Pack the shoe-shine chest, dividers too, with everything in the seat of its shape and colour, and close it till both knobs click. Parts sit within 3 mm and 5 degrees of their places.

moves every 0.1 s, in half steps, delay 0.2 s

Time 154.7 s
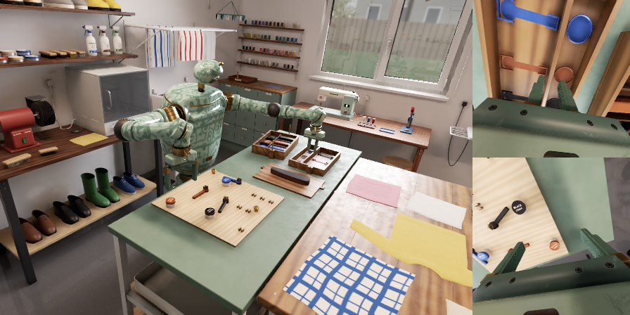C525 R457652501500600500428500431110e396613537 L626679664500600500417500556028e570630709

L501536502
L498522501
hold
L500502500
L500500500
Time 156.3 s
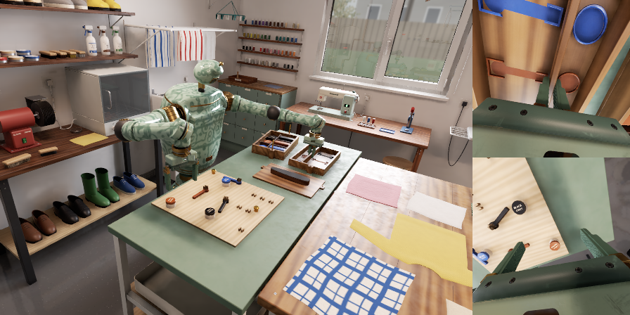C525 R458652501500600500428500431110e397613537 L627686664500600501417499556010e570633708

L469402525
L455412537498498501500
L444426545498496501500
L432442553499494498500
L424456559499494498500
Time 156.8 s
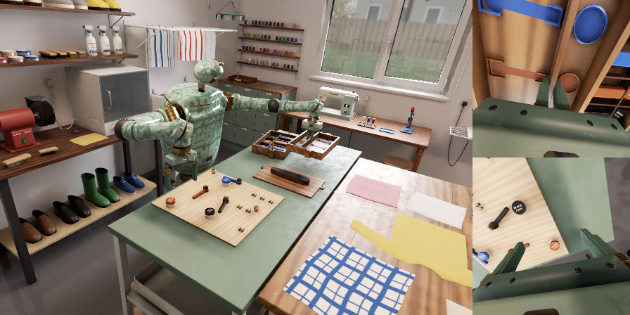C525 R458652501500600500428500431110e397613537 L619663670500600501416499555010e569623723

L421470564498494501500
L421480564500496503500
L419486565498496501500
L417490567498494501500
L419490565500494500500
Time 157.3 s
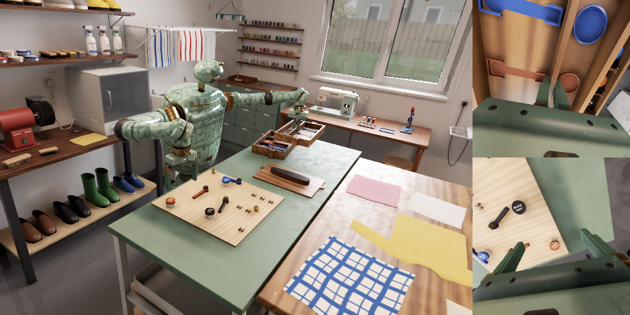C525 R457652501500600500428500431110e396613537 L601655685500600501414500550010e563620744

L419492565500494500500
L424494559
L434496552498496501500
L454502535500496500500
L474508519
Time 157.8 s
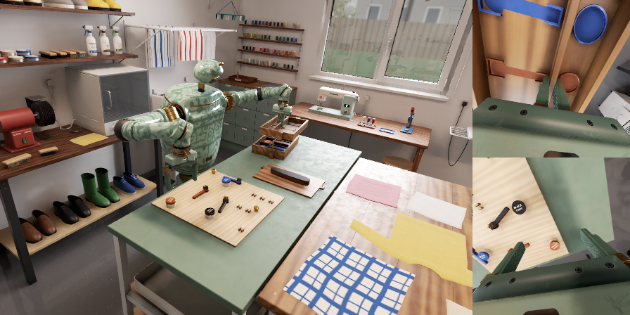C525 R457652501500600500428500431110e396613537 L580654702500600500411500546010e548619765

L489504508
hold
hold
hold
hold
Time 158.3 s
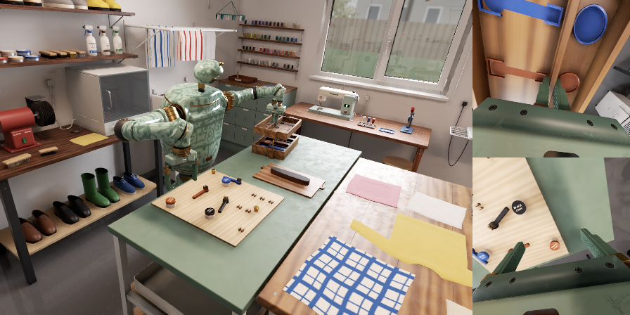C525 R457652501500600500428500431110e396613537 L573656707500600501410499544010e542619770

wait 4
L498496501
hold
hold
hold
L498498501
L498502501
L498504501
L500504500
L500504500
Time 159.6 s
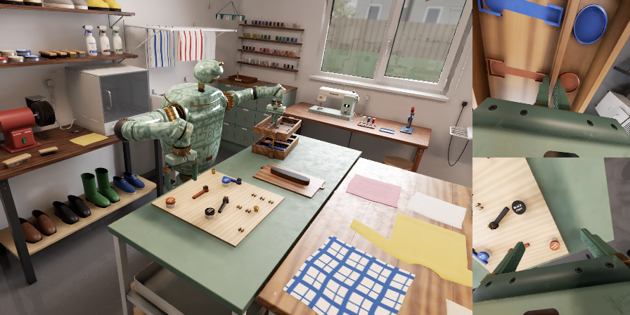C525 R457652501500600500428500431110e396613537 L573657708500600501410499544010e542619771

L500502500
L498502501
L498502501
L498498501499500498500
L500496500
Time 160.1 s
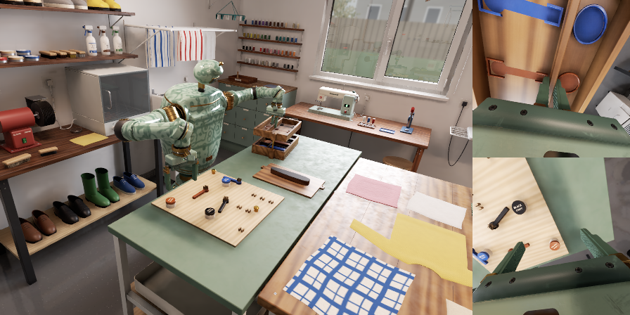C525 R457652501500600500428500431110e396613537 L573659708500600501410499544010e541619771

hold
hold
hold
L497504500
L497514500
L498522501
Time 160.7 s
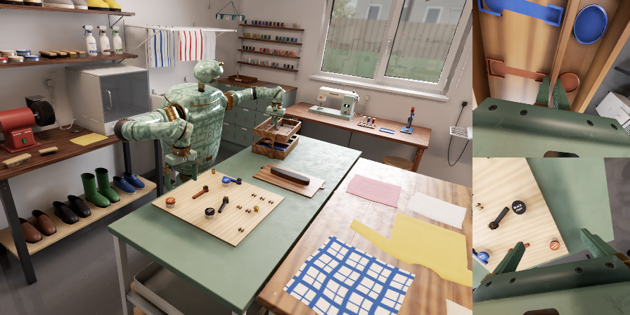C525 R457652501500600500428500431110e396613537 L573660707500600501410500545010e541619771

L500528500
L500532500
L498532501
L498528501
L497524500
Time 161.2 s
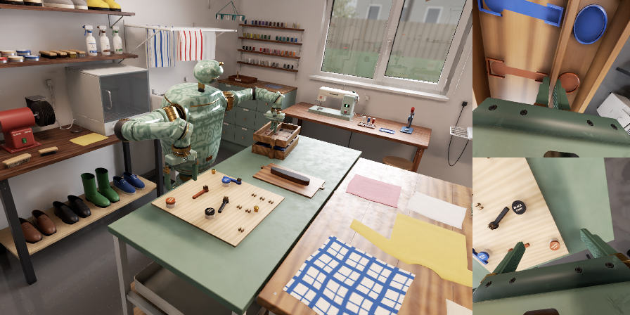C525 R457652501500600500428500431110e396613537 L573670708500600500410500544010e540620772

L497516500
L500510500
hold
L498498501
hold
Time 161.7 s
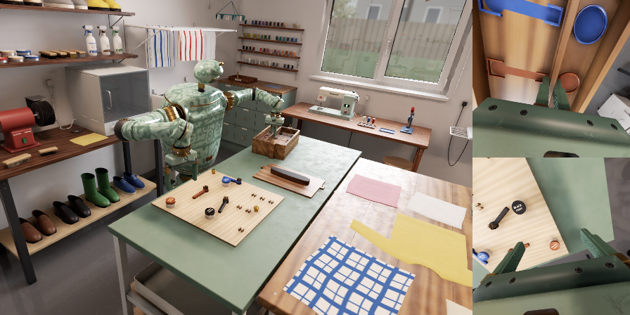C525 R457652501500600500428500431110e396613537 L573675707500600501410500545010e540620772

hold
L498502501499500498511
hold
hold
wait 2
L500498500
